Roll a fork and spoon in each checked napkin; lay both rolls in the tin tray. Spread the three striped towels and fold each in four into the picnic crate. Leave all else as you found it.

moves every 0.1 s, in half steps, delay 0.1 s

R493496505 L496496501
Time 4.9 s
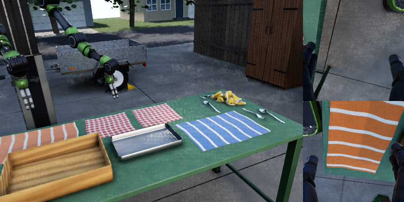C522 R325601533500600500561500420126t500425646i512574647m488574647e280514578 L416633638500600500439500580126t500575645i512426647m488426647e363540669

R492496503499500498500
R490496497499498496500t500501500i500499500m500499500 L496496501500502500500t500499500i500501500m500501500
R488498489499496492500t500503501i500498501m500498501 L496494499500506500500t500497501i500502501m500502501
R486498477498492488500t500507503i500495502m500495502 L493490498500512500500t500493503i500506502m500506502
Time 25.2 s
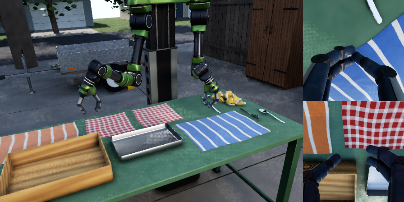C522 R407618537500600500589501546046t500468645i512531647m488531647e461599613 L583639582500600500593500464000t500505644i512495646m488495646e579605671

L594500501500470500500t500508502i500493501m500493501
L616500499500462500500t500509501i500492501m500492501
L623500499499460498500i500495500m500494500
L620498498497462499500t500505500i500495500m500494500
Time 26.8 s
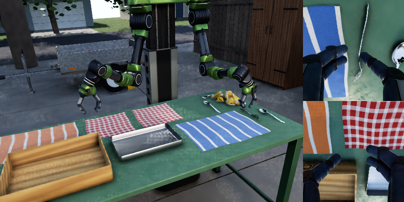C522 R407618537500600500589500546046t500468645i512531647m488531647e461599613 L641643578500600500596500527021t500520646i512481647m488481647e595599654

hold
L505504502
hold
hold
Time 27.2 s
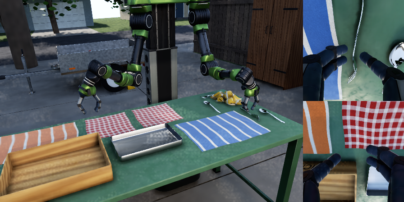C522 R407618537500600500589501546046t500468645i512531647m488531647e461599613 L644646578500600500596500529021t500520646i512481647m488481647e596598653

L501508502
L501516502t500499500i500501500m500501500
L501522502500502500500
L501522502t500498500
L501524502498504501500t500499500
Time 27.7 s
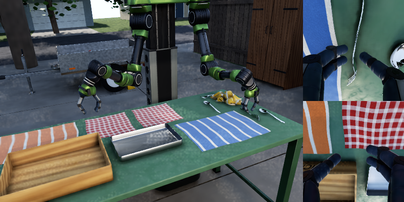C522 R407618537500600500589500546046t500468645i512531647m488531647e461599613 L644648578500600500596500529020t500519646i512482647m488482647e596598653

L501524502i500501500m500501500
L501524504500504500500
L501522504
L501516502
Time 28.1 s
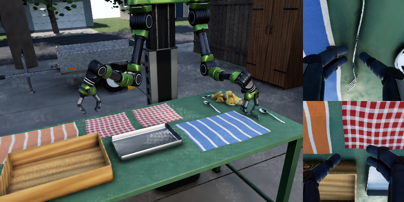C522 R407618537500600500589500546046t500468645i512531647m488531647e461599613 L644652578500600500596500527018t500518646i512483647m488483647e596599654

L501508502
hold
hold
Lt500495500i500505500m500505500
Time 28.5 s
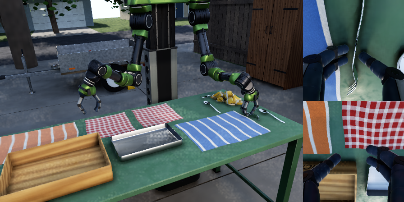C522 R407618537500600500589500546046t500468645i512531647m488531647e461599613 L644654578500600500596500527018t500518646i512483647m488483647e596599654

hold
Lt500494500i500505500m500506500
Lt500494500i500505500m500506500
Lt500494500i500505500m500506500
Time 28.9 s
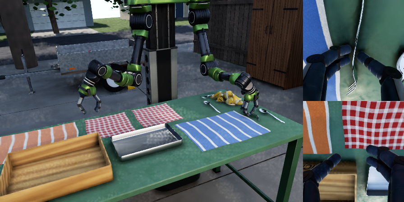C522 R407618537500600500589500546046t500468645i512531647m488531647e461599613 L644654578500600500596500527009t500514646i512488647m488488647e596599654

Lt500494500i500505500m500506500
Lt500494500i500505500m500505500
Lt500497499i500501500m500502499
Lt500495497i500503498m500505497
Lt500493496i500504497m500506497
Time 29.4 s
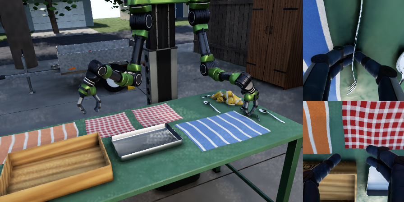C522 R407618537500600500589500546046t500468645i512531647m488531647e461599613 L644653578500600500596500526000t500509647i512492647m488492648e596599654

hold
Lt500493497i500505498m500506498
hold
hold
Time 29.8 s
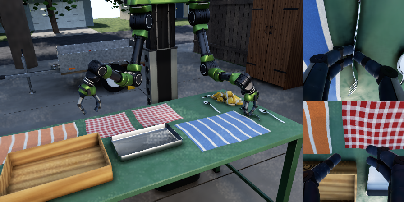C522 R407618537500600500589500546046t500468645i512531647m488531647e461599613 L644654578500600500596500526000t500509645i512492646m488493647e596599654

L499496503
L499490503
L501484502
L501482502
L501480502
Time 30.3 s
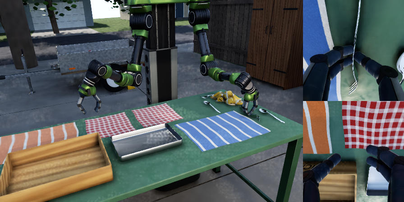C522 R407618537500600500589501546046t500468645i512531647m488531647e461599613 L644653578500600500596500526000t500509645i512492646m488493647e596599654

L501480504
L501480504
L501482502
L501486502
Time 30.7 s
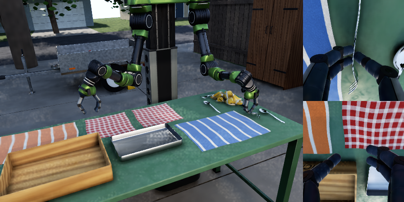C522 R407618537500600500589501546046t500468645i512531647m488531647e461599613 L644650578500600500596500526000t500509645i512492646m488493647e596599654

hold
hold
hold
L496494501498502501500
L490488501498504501500
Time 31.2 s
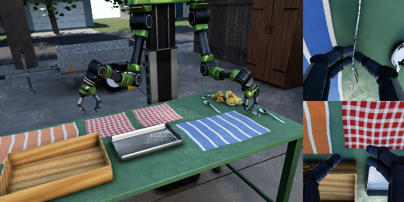C522 R407618537500600500589500546046t500468645i512531647m488531647e461599613 L644648578500600500596500526000t500509645i512492646m488493647e596599654

L477476502500508500500
L466464501500512500500
L449460501500518500500
L436462499500524500500
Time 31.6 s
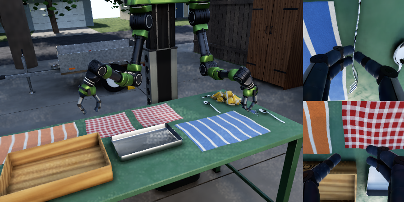C522 R407618537500600500589501546046t500468645i512531647m488531647e461599613 L641645578500600500597500523000t500509645i512492646m488493647e594599655

L422474500500528500500
L414486503500530500500
L406494505503532501500
L403498507503532503500
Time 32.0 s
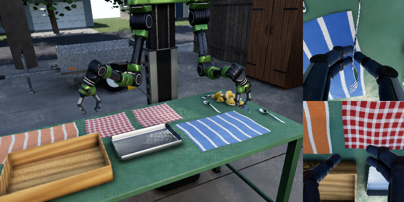C522 R407618537500600500589501546046t500468645i512531647m488531647e461599613 L629640577500600500600500508000t500509645i512492646m488493647e590601658

L401500507503532503500
L399500508504532505500
L397500509506534504500
L395498509506534506500m500507497
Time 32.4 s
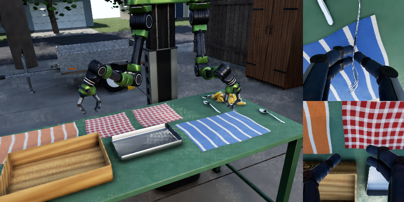C522 R407618537500600500589501546046t500468645i512531647m488531647e461599613 L612640578499600502599501490000t500509645i512492646m488493647e585603663

L393500510506534506500
L391498511506534506500
L390500513509534507500
L388498514509534507500
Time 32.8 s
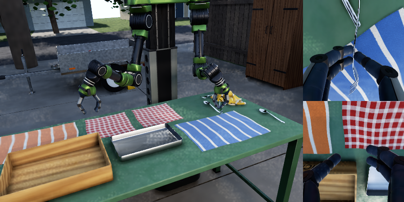C522 R407618537500600500589501546046t500468645i512531647m488531647e461599613 L595640580498600506596504471000t500509645i512492646m488493647e581604665

L388498514510534509500
L388498514510532509500
L389500516510532511500
L389500516510532511500
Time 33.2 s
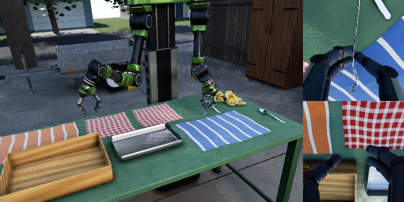C522 R407618537500600500589501546046t500468645i512531647m488531647e461599613 L576640582495599512588510453000t500509645i512492646m488493647e578604666

L389500516511532513500
L390498513509532514500
L390498513509530514500
L393498514509530514500
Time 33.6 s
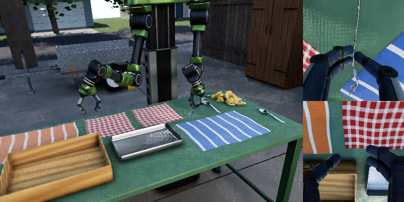C522 R407618537500600500589501546046t500468645i512531647m488531647e461599613 L557640584492598520577518439000t500509645i512492646m488493647e574603664

L393498514511528513500
L395498514511526513500
L396500513512526515500
L398500512510524516500
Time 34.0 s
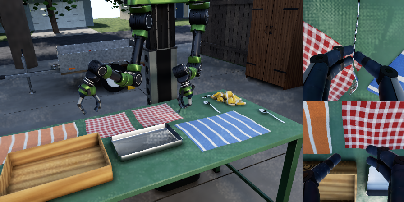C522 R407618537500600500589501546046t500468645i512531647m488531647e461599613 L539640586490596527564527429000t500509645i512492646m488493647e569601661

L400500512510524516500
L400502510510522516500
L395510509512524517500
L391518509516522520500
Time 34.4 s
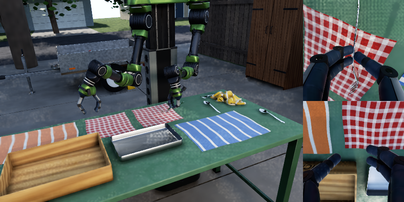C522 R407618537500600500589501546046t500468645i512531647m488531647e461599613 L522640588486593535551537422000t500509645i512492646m488493647e563599656

L395526509517522519500
L405532508517518519500
L431534508514512514500
L458532506508508510500
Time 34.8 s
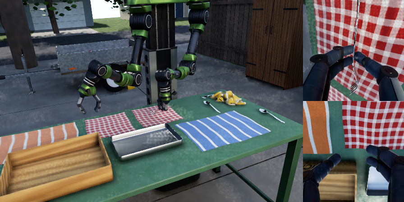C522 R407618537500600500589501546046t500468645i512531647m488531647e461599613 L505644589482587545537549421000t500509645i512492646m488493647e556594650

L480528505
L492524503
L499518503
L501516502
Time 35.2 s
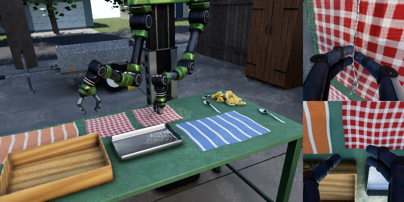C522 R407618537500600500589501546046t500468645i512531647m488531647e461599614 L499650590480585549532553422000t500509645i512492646m488493647e553592648

L501510502
L501506502
L501502502
hold
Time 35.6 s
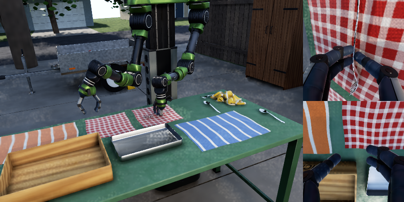C522 R407618537500600500589500546046t500468645i512531647m488531647e461599614 L499652590480585549532553422000t500509645i512492646m488493647e553592648

hold
Lt500497499i500502499m500503498
L503496501t500501500i500501500m500501500
L503494501t500501500i500498500m500498500
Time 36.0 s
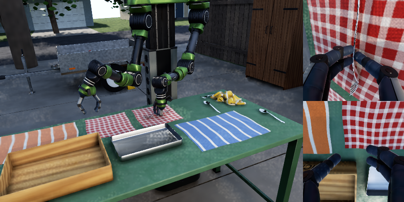C522 R407618537500600500589500546046t500468645i512531647m488531647e461599614 L499652590480585549532553421000t500509645i512492646m488493647e553592648

Li500499500m500499500
L503494501t500501500i500498500m500498500
L503494501t500500499i500499500m500499500
L503494501t500509500i500491500m500490500
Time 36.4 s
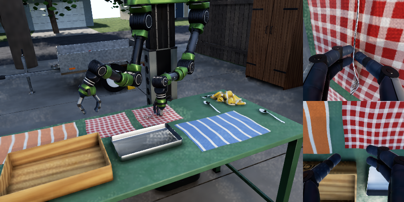C522 R407618537500600500589500546046t500468645i512531647m488531647e461599614 L499651590480585549532553421002t500511646i512491646m488492647e553592648

L500494500t500508500i500492500
hold
L501496502
Lm500499500
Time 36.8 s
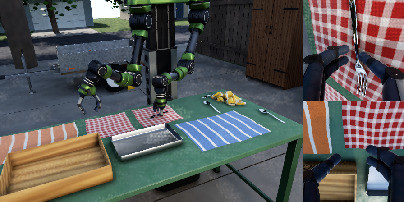C522 R407618537500600500589501546046t500468645i512531647m488531647e461599614 L499651589480585549532553421018t500518645i512483646m488483647e553592648

Li500499500
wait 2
L501496502
L501494502t500502500i500499500m500499500
L503490501498500501500
L503486501496500499500t500502500i500498500m500498500
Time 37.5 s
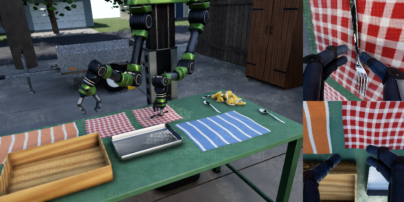C522 R407618537500600500589500546046t500468645i512531647m488531647e461599614 L499650590480585549532553421020t500519646i512482647m488482647e553592648

L504482501495498498500m500498500
L506476498492498496500t500501500i500498500m500498500
L508472497492498494500t500501500
L515470495492496494500
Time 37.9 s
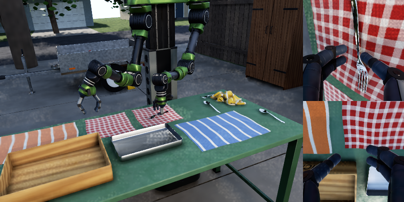C522 R407618537500600500589500546046t500468645i512531647m488531647e461599614 L500648589481586547533551420024t500521646i512480647m488480647e554593649

L533468492490492491500
L560468489490488489500
L593468488488482485500
L616470487488476483500
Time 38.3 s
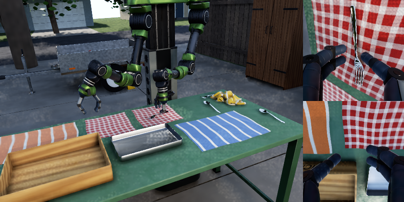C522 R407618537500600500589500546046t500468645i512531647m488531647e461599614 L504643587483590541538545419025t500522646i512479647m488479647e555594650

L631476488490472482500
L631482488490472484500
L628490489492472484500
L624494490493472486500
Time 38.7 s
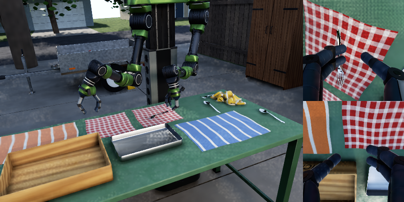C522 R407618537500600500589500546046t500468645i512531647m488531647e461599613 L524639585486593533553535423026t500522646i512479647m488479647e563598654

L622496491495470485500
L624498492495470485500
L624500492495470485500
L627500493493470487500
